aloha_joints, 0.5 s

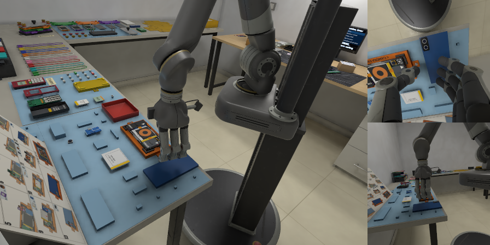R joints -30 20 35 128 -29 42 -67, 248 366 69, -1 1 -100, -70 71 2, 42, tips 0 -34 176, 30 31 178, 0 31 178, -30 31 178. Torso joints 703. Base. Camera 47 863 534, 25 -79 -56, -92 -37 10
[-0.530, 0.356, 0.612, 2.232, -0.502, 0.732, -1.169, 0.27, 0.000, -0.034, 0.176, 0.030, 0.031, 0.178, 0.000, 0.031, 0.178, -0.030, 0.031, 0.178, 0.703, 0.000, 0.000, 0.000]

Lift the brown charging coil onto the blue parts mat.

[-0.500, 0.329, 0.403, 2.221, -0.396, 0.720, -0.670, 0.17, 0.000, -0.029, 0.175, 0.030, 0.028, 0.178, 0.000, 0.028, 0.178, -0.030, 0.028, 0.178, 0.703, 0.000, 0.000, 0.001]
